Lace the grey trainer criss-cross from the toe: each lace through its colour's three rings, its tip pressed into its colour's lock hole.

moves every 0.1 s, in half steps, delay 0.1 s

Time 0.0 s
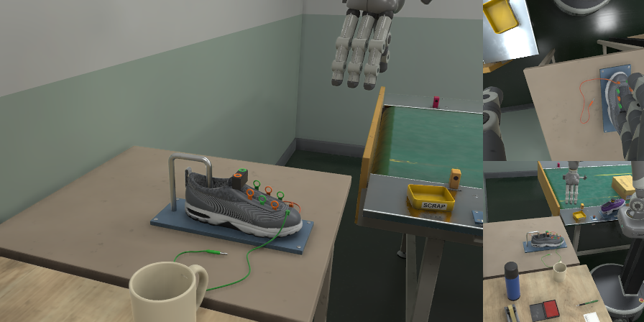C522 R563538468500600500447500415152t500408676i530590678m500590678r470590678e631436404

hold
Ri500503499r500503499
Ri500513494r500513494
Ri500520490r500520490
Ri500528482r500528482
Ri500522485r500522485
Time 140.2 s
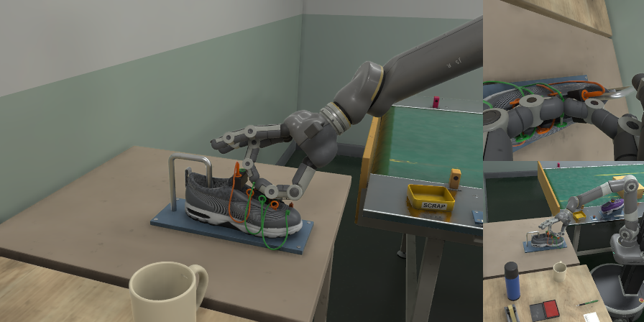C522 R508586437422560482439435546000t500488658i530595676m500509660r470595676e637502402

R503506515496508501500
R502506513492510503500
R502506510490512502500m500471478
R502504506490512502500
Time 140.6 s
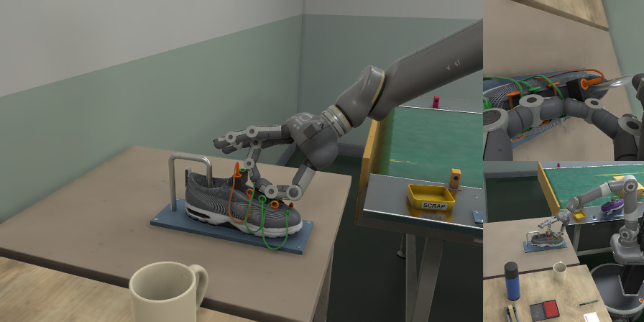C522 R508587440420558484444437554000t500488658i530595676m500509660r470595676e637502403

R501502504494508502500
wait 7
Rm500472479
Rt500512491i500509495m500480486r500509496
Rt500502497i500520488m500495495r500517491
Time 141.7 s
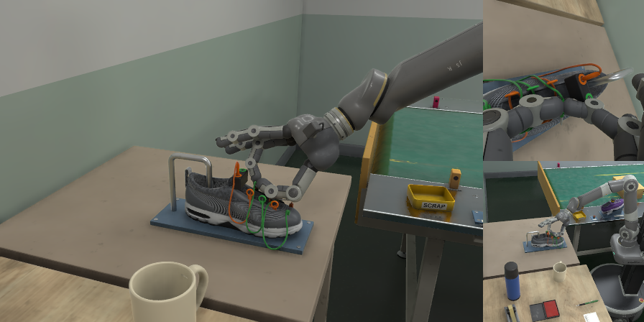C522 R508587441419557486446438557000t500488658i530595676m500509660r470595676e637502402

Rt500496499i500521487m500505499r500522487
Rt500495500i500516489m500507500
Rt500495501i500512491m500507501r500514489
Rt500495501i500509493r500509492
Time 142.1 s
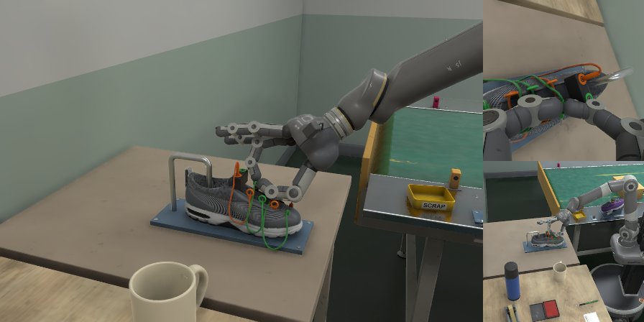C522 R508587441419557486446438557003t500485657i530616663m500512659r470617664e637502402

Rt500496501m500504501
Ri500504497
R503496500
R504492502500498500500
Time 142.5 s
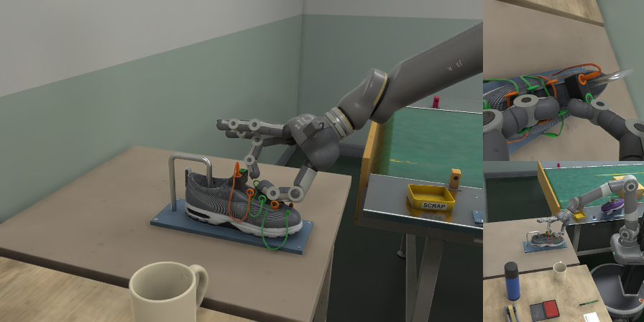C522 R508587441419557486446438557010t500482658i530625657m500516660r470624657e637502402

R505488504496494498500m500499501
R506488508494492495500t500501500m500498500
R508490511490486492500t500502500
R506492513486482490500
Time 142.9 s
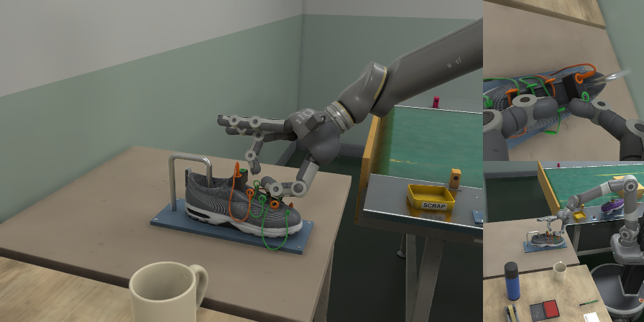C522 R510585442422559480442442557011t500481658i530625657m500516661r470624657e637503405

R507498520482478488500
R505502521479476488500
R505508521476476487500
R504514519478476489500
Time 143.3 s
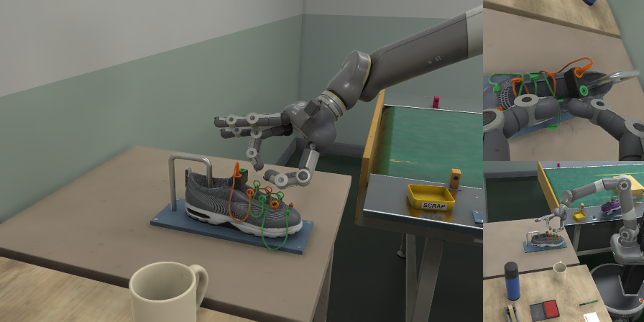C522 R511585445432561459428455553008t500483658i530625657m500515660r470624657e632509421

R503518518480478492500
R501520516481480494500
R502520513484484494500
R501518509489488495500
